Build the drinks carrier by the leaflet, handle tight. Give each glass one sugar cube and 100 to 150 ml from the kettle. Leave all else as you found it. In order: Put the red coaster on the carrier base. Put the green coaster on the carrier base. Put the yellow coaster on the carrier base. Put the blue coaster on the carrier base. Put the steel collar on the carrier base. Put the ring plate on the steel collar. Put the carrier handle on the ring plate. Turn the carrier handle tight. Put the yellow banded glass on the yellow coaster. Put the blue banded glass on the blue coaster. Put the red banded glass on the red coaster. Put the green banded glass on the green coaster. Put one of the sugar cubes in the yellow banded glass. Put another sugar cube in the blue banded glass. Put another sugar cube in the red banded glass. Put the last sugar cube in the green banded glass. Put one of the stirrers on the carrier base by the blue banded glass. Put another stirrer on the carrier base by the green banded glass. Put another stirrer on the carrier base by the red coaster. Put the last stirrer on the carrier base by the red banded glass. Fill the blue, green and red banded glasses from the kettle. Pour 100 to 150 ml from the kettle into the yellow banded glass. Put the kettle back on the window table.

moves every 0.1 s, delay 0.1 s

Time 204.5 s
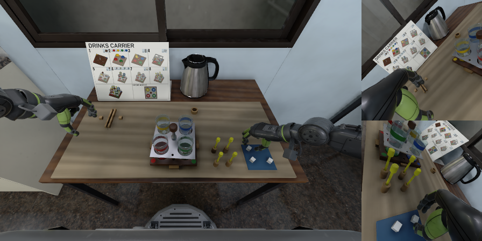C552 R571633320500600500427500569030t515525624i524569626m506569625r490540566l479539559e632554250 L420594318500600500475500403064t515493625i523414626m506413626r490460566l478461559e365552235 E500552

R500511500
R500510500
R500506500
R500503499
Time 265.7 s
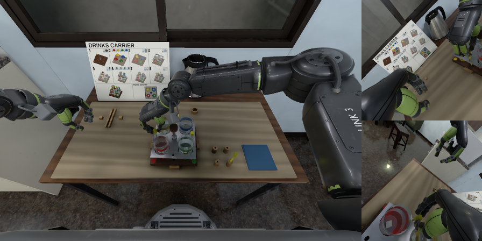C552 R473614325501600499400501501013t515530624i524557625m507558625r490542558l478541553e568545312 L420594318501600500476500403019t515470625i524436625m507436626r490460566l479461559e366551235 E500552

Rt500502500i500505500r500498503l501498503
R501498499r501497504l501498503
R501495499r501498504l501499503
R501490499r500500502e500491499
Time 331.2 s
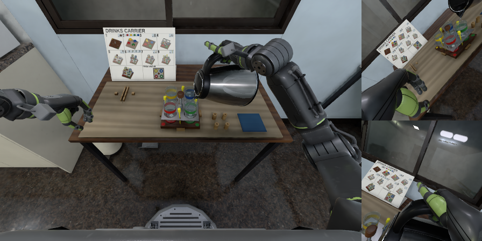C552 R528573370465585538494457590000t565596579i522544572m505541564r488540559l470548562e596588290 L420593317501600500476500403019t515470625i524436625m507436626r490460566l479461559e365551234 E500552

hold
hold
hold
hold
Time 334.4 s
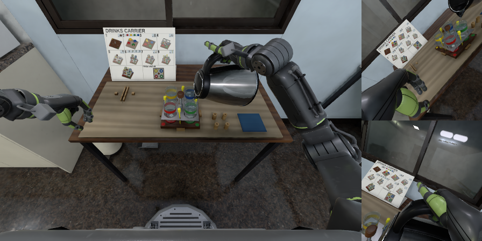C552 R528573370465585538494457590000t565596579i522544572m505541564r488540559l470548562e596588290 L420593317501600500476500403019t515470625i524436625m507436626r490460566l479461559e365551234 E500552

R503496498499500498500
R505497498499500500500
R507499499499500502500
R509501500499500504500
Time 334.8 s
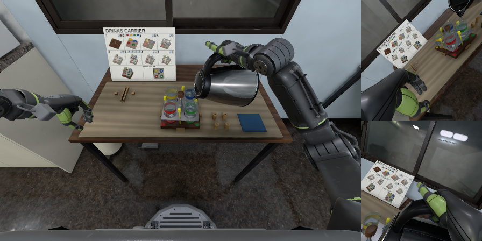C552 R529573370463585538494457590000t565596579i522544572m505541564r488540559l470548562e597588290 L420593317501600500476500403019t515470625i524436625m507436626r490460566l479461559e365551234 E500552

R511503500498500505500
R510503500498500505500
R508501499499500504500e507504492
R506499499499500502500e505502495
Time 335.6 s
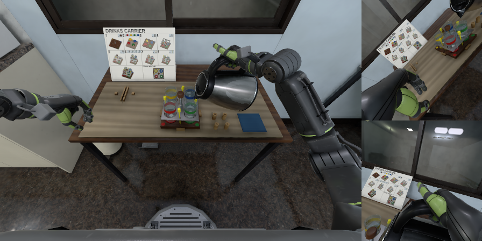C552 R533577371451579536500459591000t565596579i522544572m505541564r488540559l470548562e599592284 L420593317501600500476500403019t515470625i524436625m507436626r490460566l479461559e365551234 E500552

R479489499e487497514
R474488499499500498500e484496516
R472487499e481495518
R473486499e481496516
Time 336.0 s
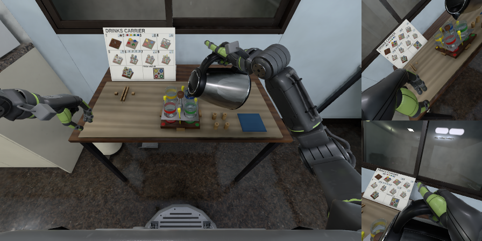C552 R524574371451579536500459591000t565596579i522544572m505541564r488540559l470548562e593592289 L420593317501600500476500403019t515470625i524436625m507436626r490460566l479461559e365551234 E500552

R476487499e483496514
R480489499e485494512
R486492499e490495509
R492493499e495496506
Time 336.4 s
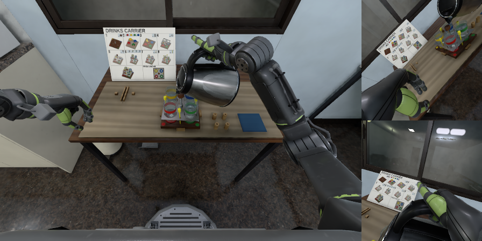C552 R513570371451580536500459591000t565596579i522544572m505541564r488540559l470548562e585590295 L420593317501600500476500403019t515470625i524436625m507436626r490460566l479461559e365551234 E500552

R497494498e499498503
Re499498502
Re501498500
Re502498500
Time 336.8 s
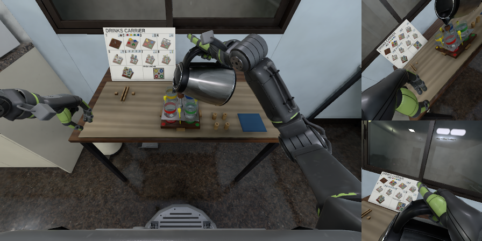C552 R510569371451579536500459591000t565596579i522544572m505541564r488540559l470548562e583590297 L420593317501600500476500403019t515470625i524436625m507436626r490460566l479461559e365551234 E500552

Re502498500
Re503497500
Re503497500
Re503497500
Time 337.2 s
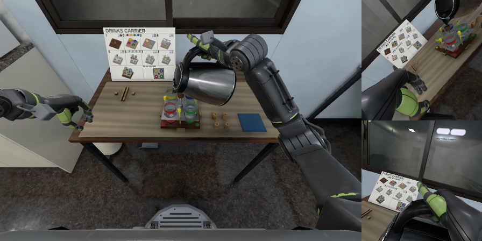C552 R510569371451580536500459591000t565596579i522544572m505541564r488540559l470548562e583590297 L420593317501600500476500403019t515470625i524436625m507436626r490460566l479461559e365551234 E500552

Re503497500
Re503497500
Re503497500
Re503497500
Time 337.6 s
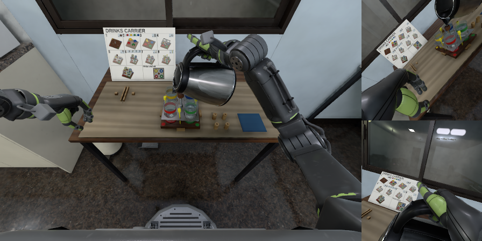C552 R510569371451579536500459591000t565596579i522544572m505541564r488540559l470548562e583590297 L420593317501600500476500403019t515470625i524436625m507436626r490460566l479461559e365551234 E500552

Re503497500
Re503497500
Re503497500
Re503497500
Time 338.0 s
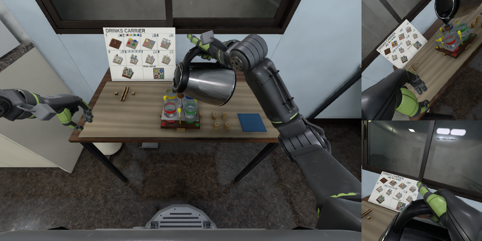C552 R510569371451579536500459591000t565596579i522544572m505541564r488540559l470548562e583590297 L420593317501600500476500403019t515470625i524436625m507436626r490460566l479461559e365551234 E500552

Re503497500
R501496498e502497501
R499497498500500496500e501495503
R497498498500500494500e500495504
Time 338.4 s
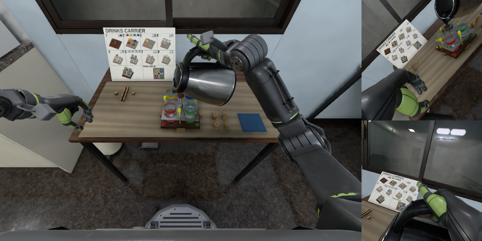C552 R510569371451580536500459591000t565596579i522544572m505541564r488540559l470548562e583590297 L420594317501600500476500403019t515470625i524436625m507436626r490460566l479461559e365551234 E500552

R496499497500500492500
R494498497500499492500
R494498497500499492500
R494499497500500492500
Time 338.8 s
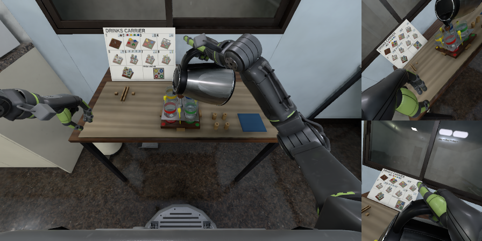C552 R508570371457582536497458591000t565596579i522544572m505541564r488540559l470548562e582588298 L420593317501600500476500403019t515470625i524436625m507436626r490460566l479461559e365551234 E500552

R495499497501500492500
R497498497501500493500
R499497497
R499497497500500496500
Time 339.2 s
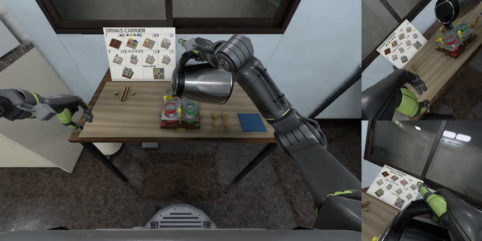C552 R506572371463585538494457590000t565596579i522544572m505541564r488540559l470548562e580587300 L420593317501600500476500403019t515470625i524436625m507436626r490460566l479461559e365551234 E500552

R499497498
R500496498500500496500
R500496498
R500496498500500496500
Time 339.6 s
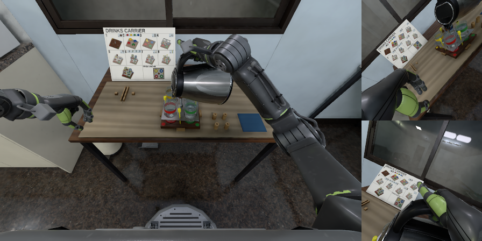C552 R505572371465586538493457590000t565596579i522544572m505541564r488540559l470548562e579586300 L420593317501600500476500403019t515470625i524436625m507436626r490460566l479461559e365551234 E500552

R500496498499500496500
R500496497499500496500
R499497497500500496500
R499497498501500496500
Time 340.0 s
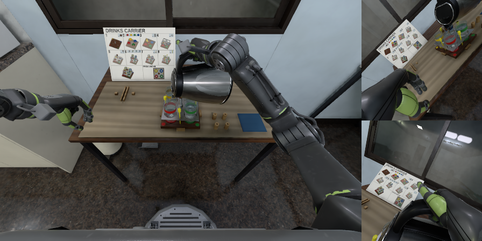C552 R504572370467587538492458590000t565596579i522544572m505541564r488540559l470548562e578586301 L420593317501600500476500403019t515470625i524436625m507436626r490460566l479461559e365551234 E500552

R499496498500500496500
R500496498500500496500
R500496498500500496500
hold
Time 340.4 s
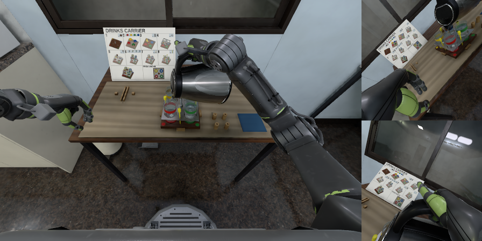C552 R504572370469587539491457590000t565596579i522544572m505541564r488540559l470548562e578586301 L420593317501600500476500403019t515470625i524436625m507436626r490460566l479461559e365551234 E500552

hold
hold
hold
hold
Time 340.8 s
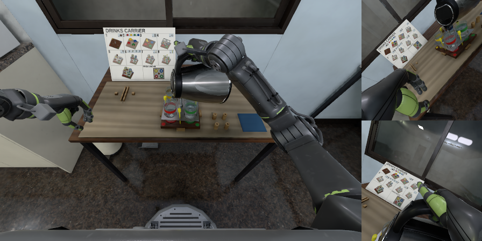C552 R503572370470587539491457590000t565596579i522544572m505541564r488540559l470548562e577585301 L420593317501600500476500403019t515470625i524436625m507436626r490460566l479461559e365551234 E500552

R502497498
hold
hold
hold
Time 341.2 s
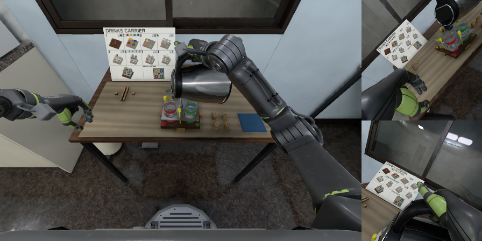C552 R504573370470587539491457590000t565596579i522544572m505541564r488540559l470548562e578586301 L420593317501600500476500403019t515470625i524436625m507436626r490460566l479461559e365551234 E500552

hold
hold
hold
hold
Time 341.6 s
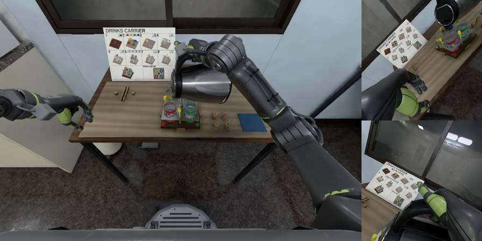C552 R504573370470587539491457590000t565596579i522544572m505541564r488540559l470548562e578586301 L420593317501600500476500403019t515470625i524436625m507436626r490460566l479461559e365551234 E500552

R501495497500500497500
R500495497500500496500
R499495498
R499495498499500496500
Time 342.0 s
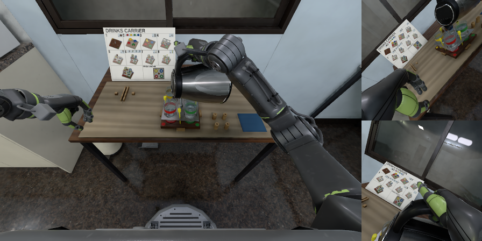C552 R503572370471587539490457590000t565596579i522544572m505541564r488540559l470548562e577585301 L420593317501600500476500403019t515470625i524436625m507436626r490460566l479461559e365551234 E500552

R499495497499500496500
R499496497500500496500
R500496498
hold
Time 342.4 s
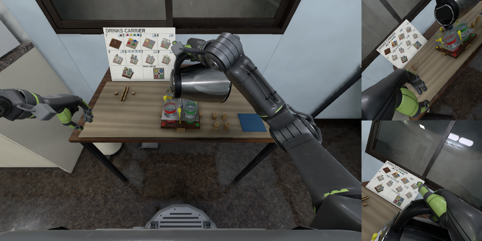C552 R502572370472588539489457590000t565596579i522544572m505541564r488540559l470548562e576584302 L420593317501600500476500403019t515470625i524436625m507436626r490460566l479461559e365551234 E500552

hold
hold
hold
hold
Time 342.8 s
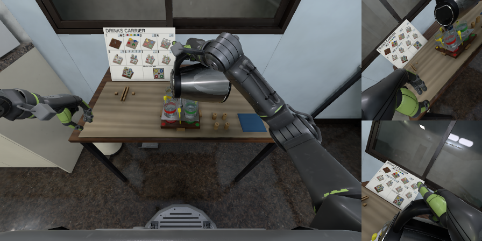C552 R502572370473588539489457590000t565596579i522544572m505541564r488540559l470548562e576584302 L420593317501600500476500403019t515470625i524436625m507436626r490460566l479461559e365551234 E500552

hold
hold
hold
hold
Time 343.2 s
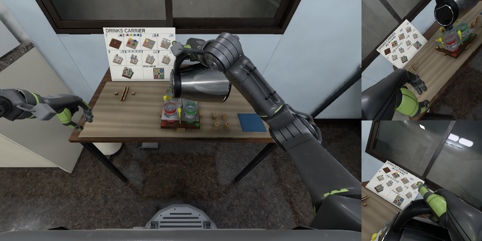C552 R502572370473588539489457590000t565596579i522544572m505541564r488540559l470548562e576584302 L420593317501600500476500403019t515470625i524436625m507436626r490460566l479461559e365551234 E500552

hold
hold
hold
hold
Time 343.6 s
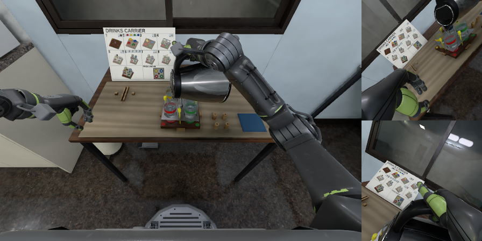C552 R502572370473588539489457590000t565596579i522544572m505541564r488540559l470548562e576584302 L420593317501600500476500403019t515470625i524436625m507436626r490460566l479461559e365551234 E500552

hold
hold
hold
hold
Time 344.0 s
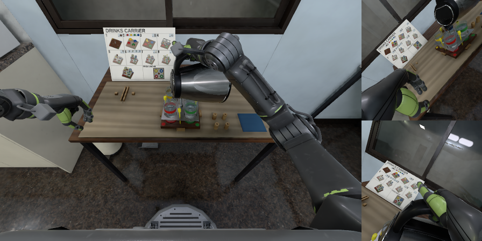C552 R502572370473588539489457590000t565596579i522544572m505541564r488540559l470548562e576584302 L420593317501600500476500403019t515470625i524436625m507436626r490460566l479461559e365551234 E500552

hold
hold
R503495498
R505495498499500500500
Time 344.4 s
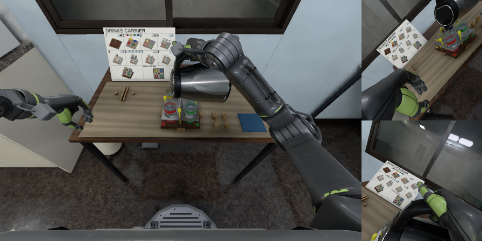C552 R502572370473588539489457590000t565596579i522544572m505541564r488540559l470548562e576584302 L420593317501600500476500403019t515470625i524436625m507436626r490460566l479461559e365551234 E500552

R508494499499500503500
R510494500499500505500
R512494500499500506500
R512494500498500506500
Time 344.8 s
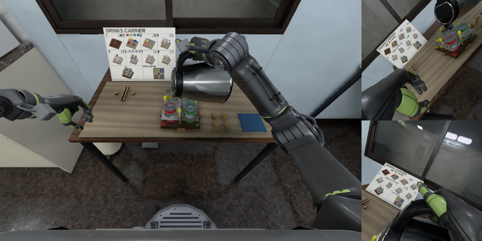C552 R505571370467586538492457590000t565596579i522544572m505541564r488540559l470548562e578586301 L420593317501600500476500403019t515470625i524436625m507436626r490460566l479461559e365551234 E500552

R510495499498500504500
R507495499499500503500
R504496500
R503497501500500499500
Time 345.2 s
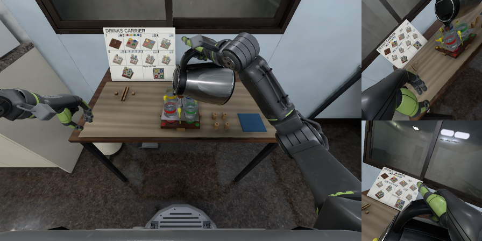C552 R508570371458583536496459591000t565596579i522544572m505541564r488540559l470548562e581588299 L420593317501600500476500403019t515470625i524436625m507436626r490460566l479461559e365551234 E500552

R502497506
R502498513
R502498520e497493505
R503499524e495492506
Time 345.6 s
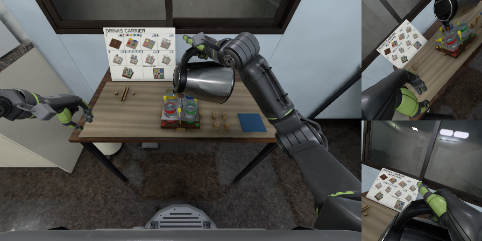C552 R508571375457583536497458591000t565596579i522544572m505541564r488540559l470548562e580588299 L420593317501600500476500403019t515470625i524436625m507436626r490460566l479461559e365551234 E500552

R503498526e493491507
R502498526e492489508
R502498524e492490507
R502498521500500498500e492491506
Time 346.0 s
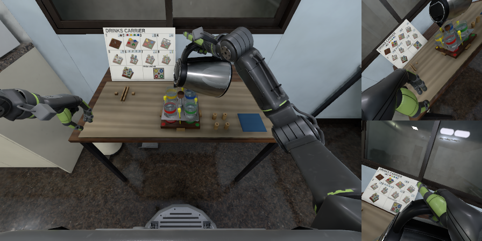C552 R509572386457583536497459591000t565596579i522544572m505541564r488540559l470548562e577584302 L420593317501600500476500403019t515470625i524436625m507436626r490460566l479461559e365551234 E500552

R502497514e494493504
R502496508e496494503
R502496502e498497501
R502496499e500498500
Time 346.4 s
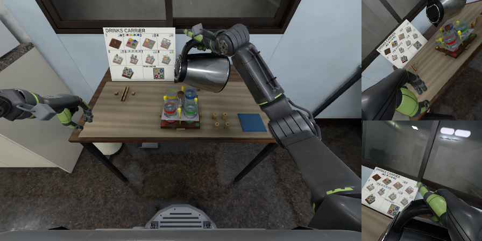C552 R509573394457583536496459591000t565596579i522544572m505541564r488540559l470548562e574582304 L420593317501600500476500403019t515470625i524436625m507436626r490460566l479461559e365551234 E500552

Re500497501
hold
hold
hold
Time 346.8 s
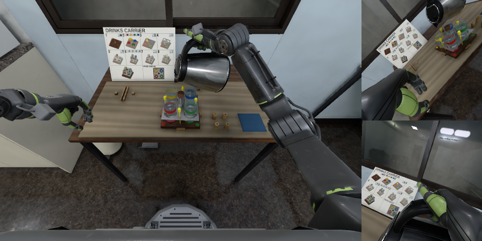C552 R509573394457583536496458591000t565596579i522544572m505541564r488540559l470548562e574582304 L420593317501600500476500403019t515470625i524436625m507436626r490460566l479461559e365551234 E500552

hold
hold
hold
hold
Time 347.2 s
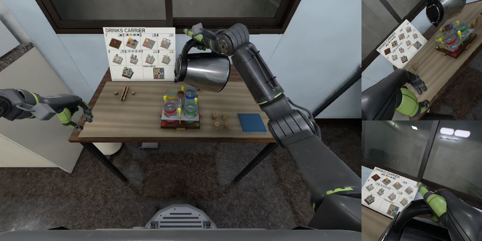C552 R509573394457583536497458591000t565596579i522544572m505541564r488540559l470548562e574582304 L420593317501600500476500403019t515470625i524436625m507436626r490460566l479461559e365551234 E500552

hold
hold
hold
hold
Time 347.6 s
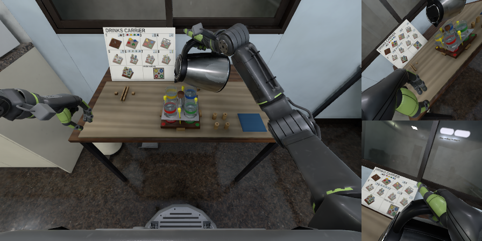C552 R509573394457583536497458591000t565596579i522544572m505541564r488540559l470548562e574582304 L420593317501600500476500403019t515470625i524436625m507436626r490460566l479461559e365551234 E500552

hold
hold
hold
hold
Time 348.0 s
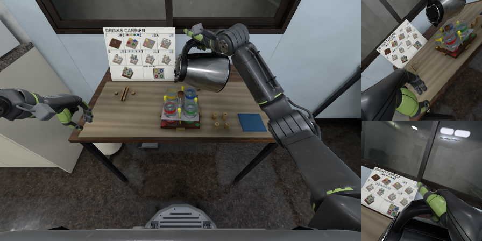C552 R509573394457583536497458591000t565596579i522544572m505541564r488540559l470548562e574582304 L420593317501600500476500403019t515470625i524436625m507436626r490460566l479461559e365551234 E500552

R499496498500500497500
R497496498500500495500
R495495498500500493500
R494495498500500492500
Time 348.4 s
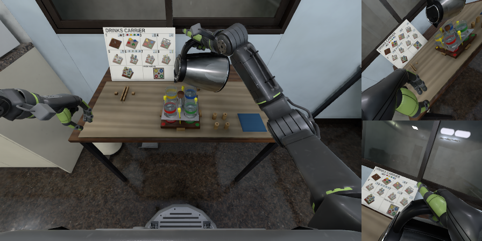C552 R508573394459583537496458591000t565596579i522544572m505541564r488540559l470548562e573581304 L420593317501600500476500403019t515470625i524436625m507436626r490460566l479461559e365551234 E500552

R492496497500500491500
R493496497500500491500
R495496498500500493500
R497496498500500494500
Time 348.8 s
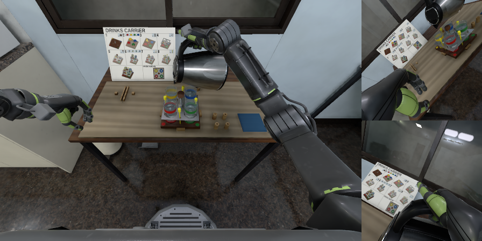C552 R505572394467587537492458590000t565596579i522544572m505541564r488540559l470548562e571579306 L420593317501600500476500403019t515470625i524436625m507436626r490460566l479461559e365551234 E500552

R498496497500500495500
R499495497500500496500
R499495498500499496500
R499495498500499496500
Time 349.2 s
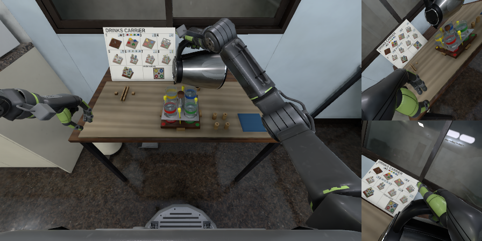C552 R504572394470588537490458590000t565596579i522544572m505541564r488540559l470548562e569578307 L420593317501600500476500403019t515470625i524436625m507436626r490460566l479461559e365551234 E500552

R499495498500500496500
R499495497
R500495497500500496500
R500495498
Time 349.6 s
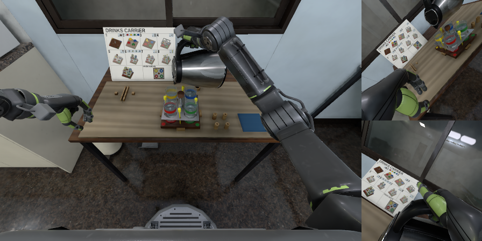C552 R503572394472588538489458590000t565596579i522544572m505541564r488540559l470548562e568577307 L420593317501600500476500403019t515470625i524436625m507436626r490460566l479461559e365551234 E500552

R499495498500500496500
R499495498500500496500
R499495498500500496500
R499495497500500496500
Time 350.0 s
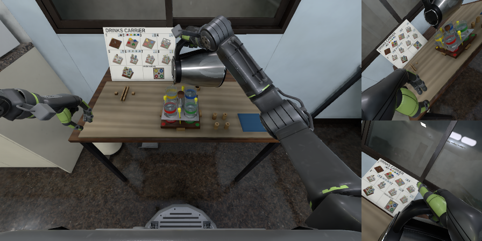C552 R502572394474589538488458590000t565596579i522544572m505541564r488540559l470548562e568576307 L420593317501600500476500403019t515470625i524436625m507436626r490460566l479461559e365551234 E500552

R500495497500500496500
R500495498
R500496498500500497500
hold
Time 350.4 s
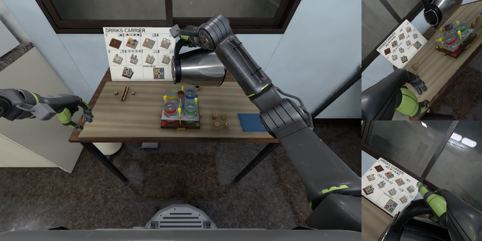C552 R501571394476589538487458590000t565596579i522544572m505541564r488540559l470548562e567575308 L420593317501600500476500403019t515470625i524436625m507436626r490460566l479461559e365551234 E500552

hold
hold
hold
hold
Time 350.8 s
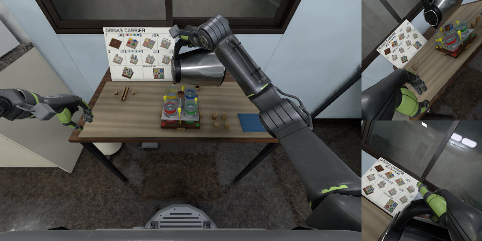C552 R501571394476589538487458590000t565596579i522544572m505541564r488540559l470548562e567575308 L420593317501600500476500403019t515470625i524436625m507436626r490460566l479461559e365551234 E500552

hold
hold
R501496498500500497500
R500495497500500496500
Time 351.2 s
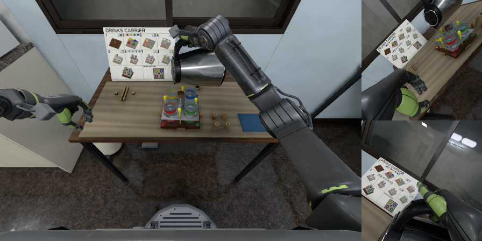C552 R501571394476589538487458590000t565596579i522544572m505541564r488540559l470548562e567575308 L420593317501600500476500403019t515470625i524436625m507436626r490460566l479461559e365551234 E500552

hold
R500495497501500496500
R500496497
R500496498500500496500
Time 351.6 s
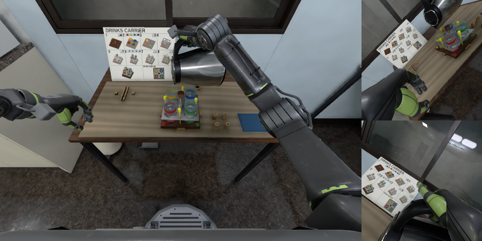C552 R501571393478589539486457589000t565596579i522544572m505541564r488540559l470548562e566575308 L420593317501600500476500403019t515470625i524436625m507436626r490460566l479461559e365551234 E500552

hold
R501496498
hold
hold
